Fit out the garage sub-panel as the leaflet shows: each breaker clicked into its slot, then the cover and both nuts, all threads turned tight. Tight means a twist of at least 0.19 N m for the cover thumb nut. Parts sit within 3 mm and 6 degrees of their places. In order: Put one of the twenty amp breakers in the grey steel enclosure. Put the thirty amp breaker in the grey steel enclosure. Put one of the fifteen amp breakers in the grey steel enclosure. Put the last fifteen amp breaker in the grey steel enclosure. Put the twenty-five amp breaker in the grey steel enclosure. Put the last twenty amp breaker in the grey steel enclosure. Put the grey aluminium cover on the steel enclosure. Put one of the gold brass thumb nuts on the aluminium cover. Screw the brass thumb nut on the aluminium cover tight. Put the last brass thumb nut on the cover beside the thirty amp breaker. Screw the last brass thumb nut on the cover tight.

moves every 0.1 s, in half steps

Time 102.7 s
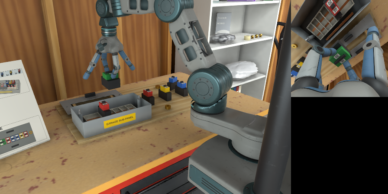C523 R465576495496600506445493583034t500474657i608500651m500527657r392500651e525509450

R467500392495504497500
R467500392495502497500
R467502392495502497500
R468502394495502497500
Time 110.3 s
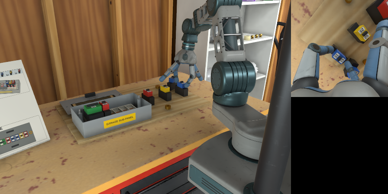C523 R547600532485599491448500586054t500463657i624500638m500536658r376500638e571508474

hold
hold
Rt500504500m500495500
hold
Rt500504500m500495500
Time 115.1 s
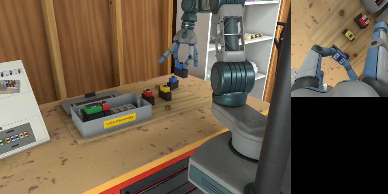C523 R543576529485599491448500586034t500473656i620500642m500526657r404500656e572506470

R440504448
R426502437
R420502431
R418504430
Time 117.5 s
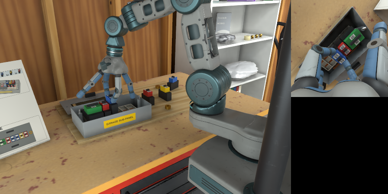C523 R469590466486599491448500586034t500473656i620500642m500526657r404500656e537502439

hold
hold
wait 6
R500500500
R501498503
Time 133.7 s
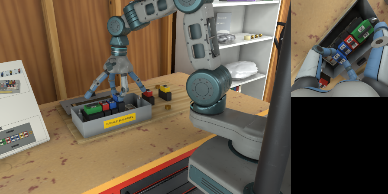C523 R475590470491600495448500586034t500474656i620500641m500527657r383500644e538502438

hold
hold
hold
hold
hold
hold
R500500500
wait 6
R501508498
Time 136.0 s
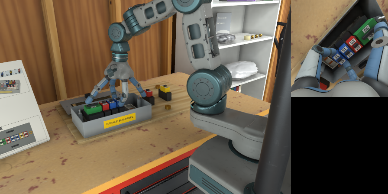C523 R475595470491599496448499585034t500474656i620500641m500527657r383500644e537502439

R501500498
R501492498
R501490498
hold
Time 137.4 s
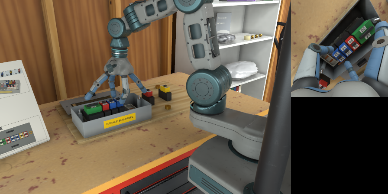C523 R476590470491600495448499585053t500464657i621500640m500536658r379500641e539501438

R522462522t500499501
R540472538497500501500i501500500r499500499
R560488559i503500498r499500499
R573500572498500503500
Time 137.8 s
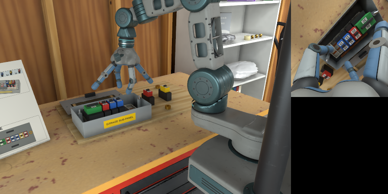C523 R483584478491599495448500585055t500463658i623500640m500537658r377500639e544501440

R580506576
R582506577499502502500
R581508579499500502500
R581508579498500503500
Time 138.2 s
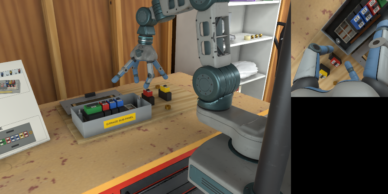C523 R500585495488599494448499585055t500463658i624500638m500537658r376500638e552501447

R582506577
R580506576497502501500
R575506573497502501500
R568506569498500503500
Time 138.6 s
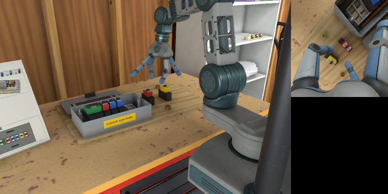C523 R517585511487599492448500585055t500463658i624500638m500537658r376500638e558502457

R554506551
R534504529
R513504513
hold
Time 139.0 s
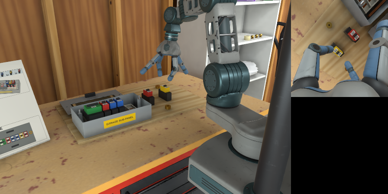C523 R525586519486599491448500585055t500463658i624500638m500537658r376500638e562503462

hold
hold
hold
R500502500
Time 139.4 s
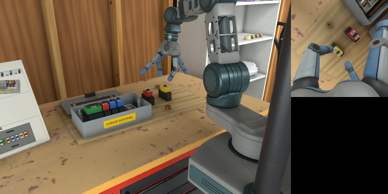C523 R525586519486599491448500585055t500463658i624500638m500537658r376500638e562503462

R500504500
R500514500
R500528500
R500548500
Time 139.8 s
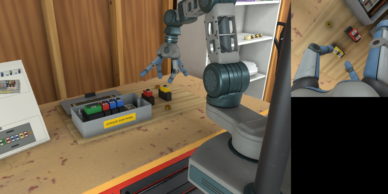C523 R525590519486599491448500585055t500463658i624500638m500537658r376500638e561504463

R500562500500502500500
R501554498
R501538498
R501520498
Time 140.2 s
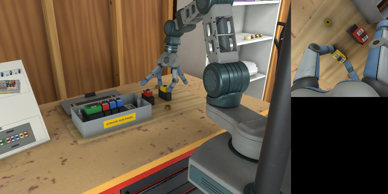C523 R525599518486599491448500586055t500463658i624500638m500537658r376500638e560505465

hold
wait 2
Rt500506500m500495500
hold
Rt500506500m500495500
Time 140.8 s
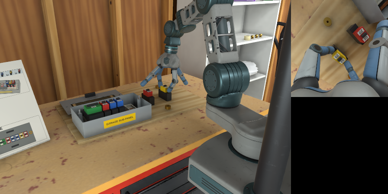C523 R525600519486599491449500586047t500467658i624500638m500534658r376500638e560505465

Rt500506500m500495500
Rt500506500m500495500
Rt500506500m500495500
Rt500501500m500498500
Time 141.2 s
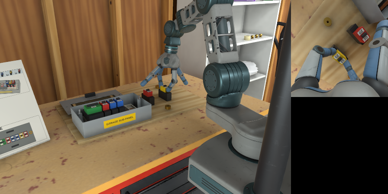C523 R525599519486599491449500586037t500473658i624500638m500530658r376500638e560505465

Rt500506497i499500501m500491496r501500501
Rt500512494i496500504m500482492r504500504
Rt500516492i493500506m500476488r507500506
R500496500i493500506m500477489r507500506
R500484500i493500505r507500506
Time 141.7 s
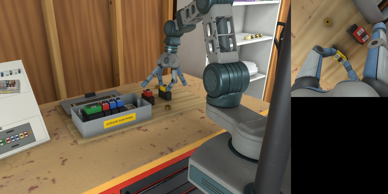C523 R525599519486599491448500586034t500475657i618500644m500528657r383500644e560505465

R500462500i493500505r507500505
R500438500t500514494i493500505r507500505
R498422499i493500505r506500504
R498418499i493500505r507500504
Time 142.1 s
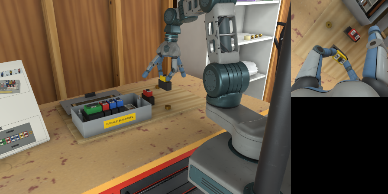C523 R525585518486599492449500586034t500475657i609500650m500528657r390500650e562503462

R500430500i493500504m500476489r506500504
R502454501r506500503
R503476502i496500502r505500503
Ri495500502r503500501
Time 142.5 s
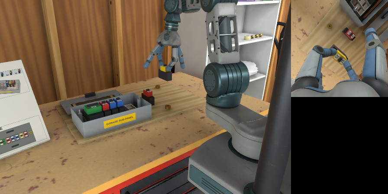C523 R525575519486599492449500586034t500475657i603500653m500528657r397500654e563503461

Ri495500502r503500502
hold
Ri497500502r503500501
Ri498500501r501500500
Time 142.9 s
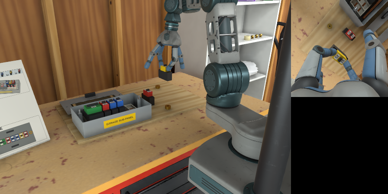C523 R525575519486599491449500586034t500475657i599500655m500528657r400500655e563503462

hold
R499504497r502500501
R499506497
hold
hold
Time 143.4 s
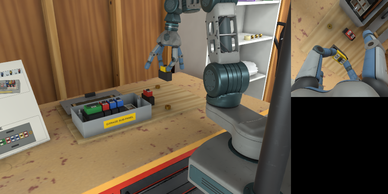C523 R525575519486599491449500586034t500475657i597500656m500528657r402500656e563503462

hold
Rt500513495i509500495m500476488r492500496
Rr491500495
Ri509500495r491500495
Ri509500495m500477489r491500495
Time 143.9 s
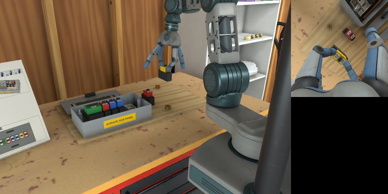C523 R525575519486599491449500586034t500475657i606500651m500528657r394500651e563503462

Ri509500494r491500494
Ri509500494
Ri508500494
Ri508500494r497500498
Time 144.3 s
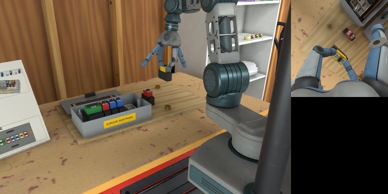C523 R525575519486599491449500586034t500475657i616500644m500528657r386500647e563503462

hold
hold
R490502489
R476502474
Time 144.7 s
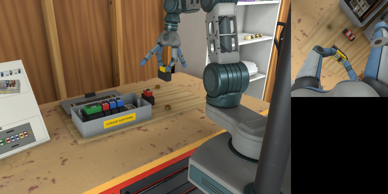C523 R524575517486599491449500586034t500475657i620500641m500528657r384500645e562503461

R454504452
R437504434
R427502424
R422502420
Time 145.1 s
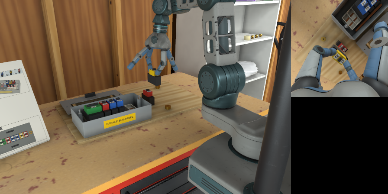C523 R510575503486599491449500586034t500475657i620500641m500528657r384500645e558501452

R423502419e481494458
R421502418e480496463
R421502418
R422504420
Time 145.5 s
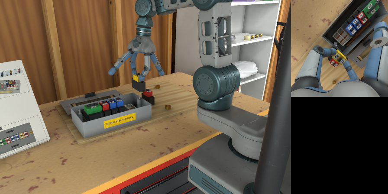C523 R493576486486599491449500586034t500475657i620500641m500528657r384500645e553500444

R429504427
R441506439
R462520459
R480538479
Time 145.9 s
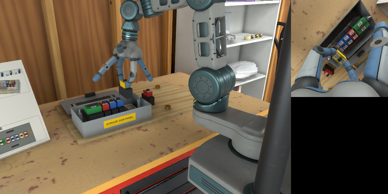C523 R482578474486599491449500586034t500475657i620500641m500528657r384500645e548500439

R492552493
R498558499
R502548501
R502532501
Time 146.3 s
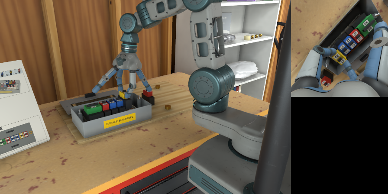C523 R482589474486599491448500586034t500475657i620500641m500528657r384500645e545501440

hold
R503506499
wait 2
R500500500
hold
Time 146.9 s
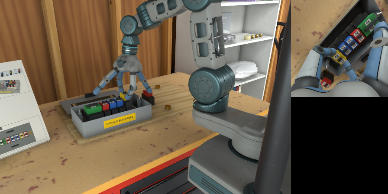C523 R482590474486599491449500586034t500475657i620500641m500528657r384500645e545501440

hold
hold
hold
hold
R500500500
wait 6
R499510502
R499518502
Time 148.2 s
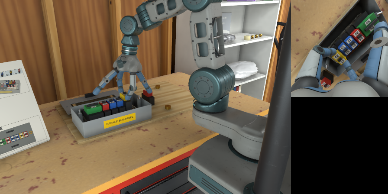C523 R482591474486599491449500586034t500475657i620500641m500528657r384500645e545501441

R500526500500498500500
R500530500
R502528501
R500522500
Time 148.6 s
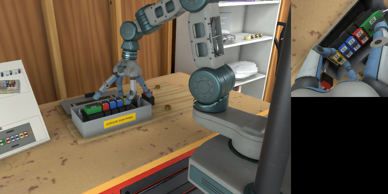C523 R482595474486599491448500585034t500475657i620500641m500527657r384500645e543501442

hold
hold
R500514500i506500495r497500497
R500510500
R500502500
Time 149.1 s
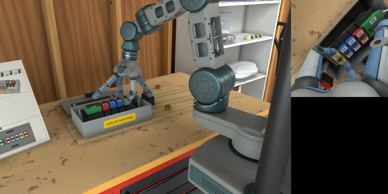C523 R482595474485599491448500585034t500475657i626500637m500527657r382500643e543501442

R500494500i503500497r497500497
R500492500i503500497
Rr497500497
hold
hold
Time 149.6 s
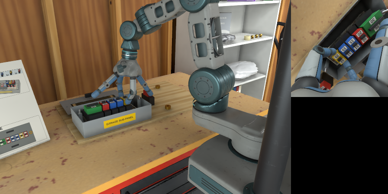C523 R482595474486599491448500585034t500474658i629500634m500527657r378500640e544501442

R500498500t500507497m500488495
R500500500t500501500i500500501m500501500r501500501
Rt500498500m500502500
Rt500496500m500504500
R502496501t500490499i499500501m500509500r499500500
